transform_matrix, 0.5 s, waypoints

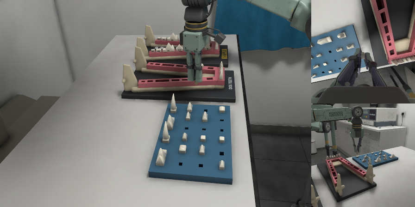R 628 107 120, 0 1 -100, -31 -95 -1, 11. Camera 599 960 538, 16 -84 -52, -99 -15 -7
matrix: 0.950 -0.313 0.003 0.628 -0.313 -0.950 0.006 0.107 0.001 -0.007 -1.000 0.120; gripper: 0.011

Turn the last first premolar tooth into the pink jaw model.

matrix: 0.996 0.094 -0.002 0.619 0.094 -0.996 -0.002 0.013 -0.002 0.002 -1.000 0.104; gripper: 0.008
